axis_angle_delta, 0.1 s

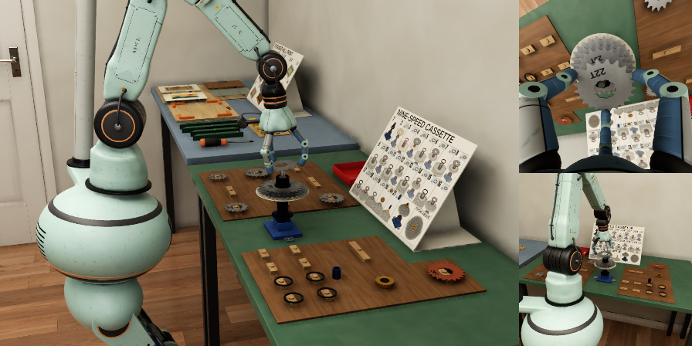R 355 -139 187, 8 -7 -99, 86 51 4, 88, tips 0 -54 147, 45 26 147, -43 25 147. Base. Camera -362 -1550 718, 40 86 -33, 91 -42 -1

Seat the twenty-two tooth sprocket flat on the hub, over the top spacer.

position: -0.1 -0.5 -1.8; rotation: -0.97 -0.20 0.13 1.1; gripper: 8.0; thumb: 0.0 0.2 0.0; index: -0.5 -0.2 0.0; middle: 0.5 -0.2 0.0
base: 0.0 0.0 0.0
